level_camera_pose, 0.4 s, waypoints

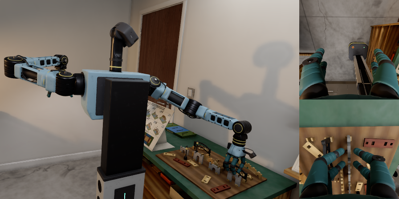R 464 490 940, -3 100 -1, -84 -3 -54, 20, tips 19 -18 131, 19 18 131, -19 17 131, -19 -17 131. L -553 258 1292, 0 100 0, 86 0 51, 112, tips 19 66 131, 19 -66 131, -19 -66 131, -19 66 131. Base. Camera 567, 2 18 98, 100 -9 0
R616622485497600499416497446020t500500500i500500500m500500500r500500500 L362564573500600500586500551112t500500500i500500500m500500500r500500500 B500500500

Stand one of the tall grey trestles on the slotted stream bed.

R616626485497600499416497446020t500501500
